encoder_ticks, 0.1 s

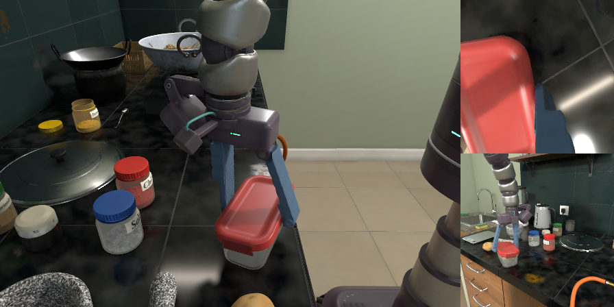R joints -5 23 -10 16 6 15 134, 600 157 885, -1 -5 -100, 91 -41 1, 99. Torso joints 343. Camera 595 580 1236, 1 -86 -51, -100 -1 0
1989,2311,1932,2235,2120,2222,3574,99,343

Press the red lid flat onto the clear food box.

1978,2299,1922,2259,2126,2186,3592,84,343
